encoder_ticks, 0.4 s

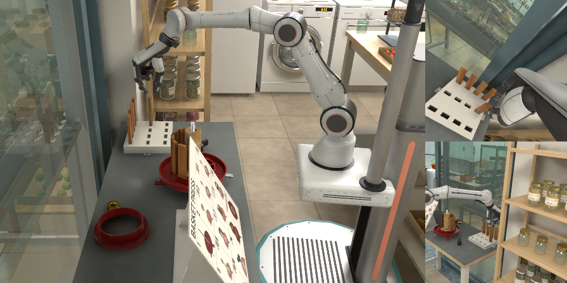R joints 15 29 68 0 61 -46, 775 -123 187, -5 0 -100, 99 14 -5, 7, tips 21 46 177, 22 87 179, 9 62 105, -14 57 94, -30 55 84. Torso joints 390. Base. Camera 389 1469 870, 7 -87 -49, -99 -10 2
2221,2381,2824,2053,2739,1520,7,21,46,177,22,87,179,9,62,105,-14,57,94,-30,55,84,390,0,0,2048

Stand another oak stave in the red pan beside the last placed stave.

2219,2377,2847,2061,2709,1527,7,21,46,176,22,87,179,9,62,105,-14,57,94,-30,55,84,391,0,0,2048
